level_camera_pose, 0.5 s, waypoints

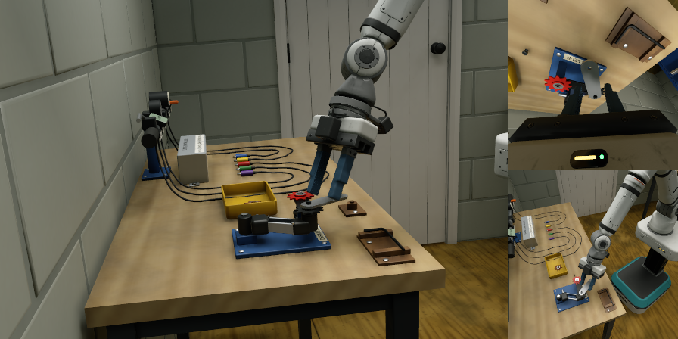R 98 264 868, -37 88 -31, 62 -2 -79, 38. Camera 352, -2 25 97, 100 7 0
R524566467463588469562498421038

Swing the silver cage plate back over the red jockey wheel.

R524569467463588469565500424000
